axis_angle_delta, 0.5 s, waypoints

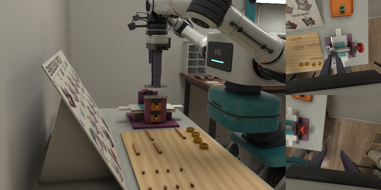R 313 -325 992, -1 0 -100, 1 -100 0, 60. L 375 9 949, -1 1 -100, 1 -100 -1, 17. Base. Camera 602 976 1122, -18 -96 -21, -98 18 2

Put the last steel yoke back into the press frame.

right position: 0.0 0.0 0.0; rotation: 0.70 -0.69 -0.17 0.2
left position: 0.6 -9.8 -0.6; rotation: -0.72 -0.69 -0.09 0.7; gripper: 0.0
base: 0.0 0.0 0.0
